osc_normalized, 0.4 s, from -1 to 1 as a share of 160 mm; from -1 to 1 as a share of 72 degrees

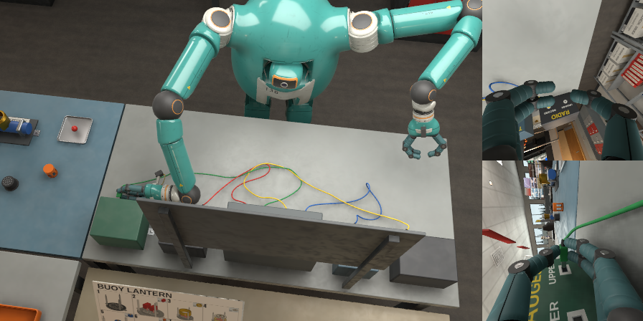R 516 -536 50, -7 -98 -17, -3 17 -99, 5, tips 0 -11 145, 12 10 147, -12 13 147. L 392 449 141, 48 25 -84, 13 93 34, 20, tips 0 19 130, 12 -18 131, -12 -18 131. Base. Camera 1082 -109 1469, -44 -2 -90, -4 100 -1

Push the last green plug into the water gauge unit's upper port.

[0.051, -0.013, -0.020, -0.001, -0.013, 0.001, 1.00, 0.000, 0.000, 0.000, 0.000, 0.000, 0.000, 0.000, 0.000, 0.000, 0.000, 0.000, 0.000, 0.000, 0.000, 0.000, 0.67, 0.000, 0.000, 0.000, 0.000, 0.000, 0.000, 0.000, 0.000, 0.000, 0.000, 0.000, 0.000]
